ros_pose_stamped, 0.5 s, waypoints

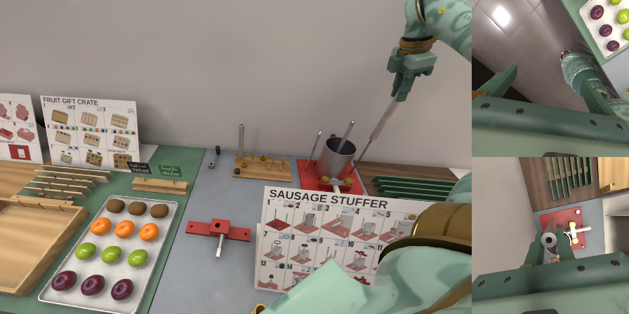R 341 -721 371, -15 -20 -97, -81 59 0, 22. L 301 442 343, 1 0 -100, 0 -100 0, 110. Base. Camera 116 -41 625, 63 -36 -69, -49 -87 0
right_pose: {position: {x: 0.3406, y: -0.7211, z: 0.3712}, orientation: {x: 0.452, y: -0.883, z: 0.055, w: 0.110}}
right_gripper: {position: 0.0217}
left_pose: {position: {x: 0.3007, y: 0.4423, z: 0.3425}, orientation: {x: 1.000, y: 0.000, z: 0.003, w: 0.002}}
left_gripper: {position: 0.1100}
base: {forward: 0.0000, left: 0.0000, turn_left: 0.000}

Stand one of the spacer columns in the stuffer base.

right_pose: {position: {x: 0.3392, y: -0.7225, z: 0.2436}, orientation: {x: 0.456, y: -0.881, z: 0.058, w: 0.113}}
right_gripper: {position: 0.0002}
left_pose: {position: {x: 0.3009, y: 0.4427, z: 0.3423}, orientation: {x: 1.000, y: 0.000, z: 0.003, w: 0.002}}
base: {forward: 0.0001, left: 0.0001, turn_left: 0.000}
